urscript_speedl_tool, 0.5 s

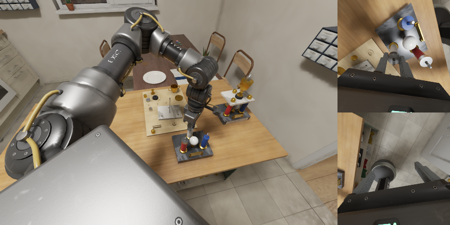R 578 372 53, 0 100 0, 76 0 -65, 110. L 110 504 372, 0 100 0, -55 0 -84, 31. Base. Head 41 48. Camera 637, 0 74 67, 100 0 0

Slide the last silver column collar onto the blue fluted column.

speedl(in_tool([0.000, 0.000, 0.000, 0.00, 0.00, 0.00]), a=5) # right
rq_move(0) # right
speedl(in_tool([0.001, 0.000, -0.001, 0.00, 0.00, 0.00]), a=5) # left
rq_move(148) # left
set_base([0.000, 0.000, 0.000])
set_head([0.00, 0.00])
